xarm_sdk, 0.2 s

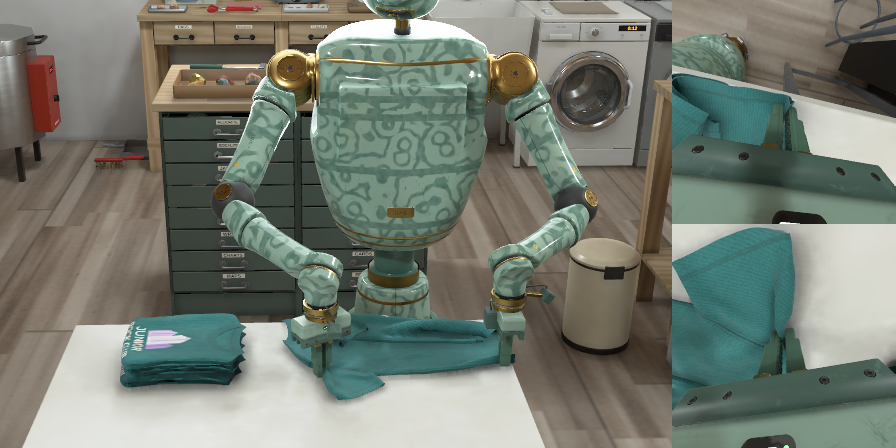R 453 -176 794, 0 1 -100, 51 -86 -1, 7. L 413 198 794, -1 1 -100, 100 4 -1, 6. Base. Camera 2121 -178 1803, -92 2 -38, 2 100 1
right.set_servo_cartesian([452.7, -175.6, 794.0, -179.4, -0.1, 30.7])
right.set_gripper_position(51)
left.set_servo_cartesian([413.1, 197.7, 794.3, -179.6, -0.6, 92.0])
left.set_gripper_position(44)
base.move(0.0, 0.0, 0.0)

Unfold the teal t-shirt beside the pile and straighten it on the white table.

right.set_servo_cartesian([450.3, -173.1, 788.6, -179.3, 0.1, 30.7])
right.set_gripper_position(57)
left.set_servo_cartesian([409.3, 197.8, 791.9, -179.5, -0.5, 92.0])
left.set_gripper_position(67)
